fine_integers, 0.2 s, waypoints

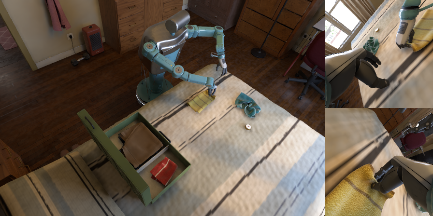R 642 111 17, 15 -7 -99, -1 100 -7, 5, tips 15 26 124, 23 45 124, 3 47 125. L 565 273 146, -4 1 -100, -99 14 4, 54, tips 15 -12 125, 21 -81 125, 4 -81 126. Base. Camera 1229 -1147 1409, -42 45 -79, 66 75 7
64181,11057,1719,-248,29912,-1096,477,1493,2600,12448,2315,4451,12371,333,4704,12546,56542,27278,14593,20373,-23546,-482,5402,1505,-1209,12453,2117,-8118,12514,414,-8104,12558,0,0,0

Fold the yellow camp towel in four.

64129,11146,1472,-261,29933,-1011,0,1713,4829,11822,1966,3414,11869,465,4139,12126,56573,27296,14565,20370,-23542,-483,5409,1514,-1204,12454,2113,-8124,12511,412,-8111,12554,0,-9,-1
